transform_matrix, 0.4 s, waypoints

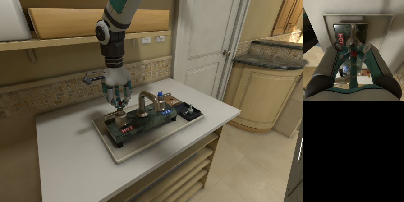R 646 81 166, 0 0 -100, 45 -89 0, 15, tips 0 -15 145, 14 -5 146, 9 13 145, -9 13 146, -15 -5 146. Base. Camera 205 346 469, 61 -61 -51, -71 -71 0
matrix: 0.893 0.449 0.002 0.646 0.449 -0.893 -0.002 0.081 0.001 0.003 -1.000 0.166; gripper: 0.015; thumb: 0.000 -0.015 0.145; index: 0.014 -0.005 0.146; middle: 0.009 0.013 0.145; ring: -0.009 0.013 0.146; little: -0.015 -0.005 0.146
base: 0.000 0.000 0.000

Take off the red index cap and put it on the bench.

matrix: 0.893 0.449 0.000 0.647 0.449 -0.893 -0.003 0.081 -0.002 0.003 -1.000 0.180; gripper: 0.014; thumb: 0.000 0.009 0.129; index: -0.021 0.006 0.117; middle: -0.011 -0.014 0.119; ring: 0.011 -0.015 0.118; little: 0.020 0.007 0.117
